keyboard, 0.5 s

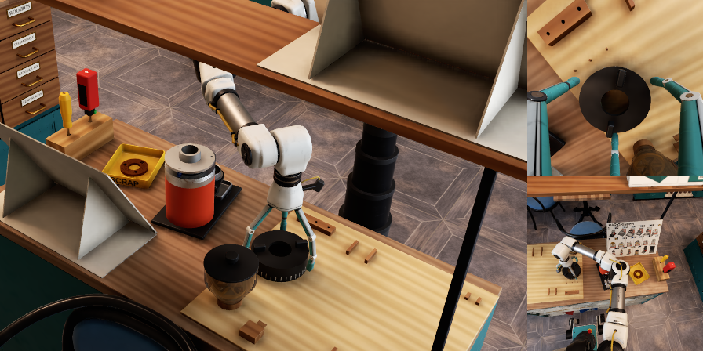R 105 1108 1253, 0 100 0, -12 0 -99, 151, tips 0 -83 199, 71 41 199, -71 41 200. Base. Camera 1991, 4 58 81, 100 -6 0

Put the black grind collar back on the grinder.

> f2 w1
